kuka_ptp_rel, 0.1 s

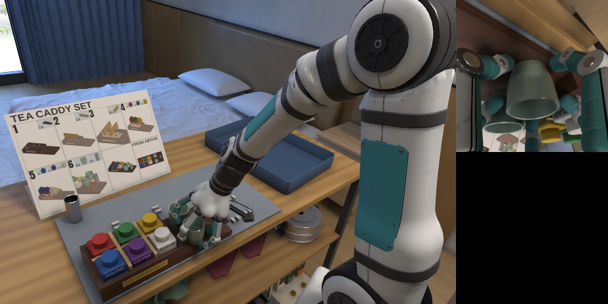R joints 21 7 135 39 30 -111, 474 -74 65, 31 22 -93, 49 80 35, 75, tips 0 -45 146, 44 -14 147, 27 36 146, -27 37 147, -43 -14 146. Torso joints 605. Camera 89 378 651, 48 -72 -51, -80 -59 8

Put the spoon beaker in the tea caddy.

PTP_REL {A1 0.05, A2 -0.87, A3 -0.18, A4 -1.10, A5 0.84, A6 1.23}
GRIP(74.8)
